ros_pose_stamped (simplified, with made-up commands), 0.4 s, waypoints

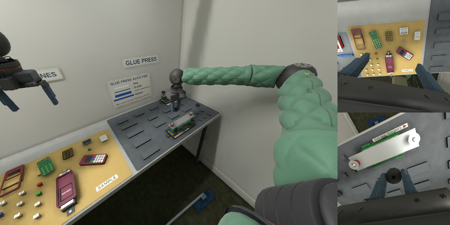R 687 -307 142, 0 0 -100, -15 99 0, 34. L 677 299 322, 0 0 -100, 0 -100 0, 110. Base. Camera 143 -34 551, 75 -31 -59, -38 -92 0
right_pose: {position: {x: 0.6871, y: -0.3071, z: 0.1422}, orientation: {x: -0.075, y: 0.997, z: -0.002, w: 0.000}}
right_gripper: {position: 0.0337}
left_pose: {position: {x: 0.6767, y: 0.2990, z: 0.3225}, orientation: {x: -1.000, y: 0.000, z: 0.001, w: 0.001}}
left_gripper: {position: 0.1100}
base: {forward: 0.0000, left: 0.0000, turn_left: 0.000}

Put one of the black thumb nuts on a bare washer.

right_pose: {position: {x: 0.6241, y: -0.2553, z: 0.1522}, orientation: {x: -0.343, y: 0.939, z: 0.000, w: -0.001}}
right_gripper: {position: 0.0296}
left_pose: {position: {x: 0.6769, y: 0.2987, z: 0.3220}, orientation: {x: -1.000, y: 0.000, z: 0.000, w: 0.001}}
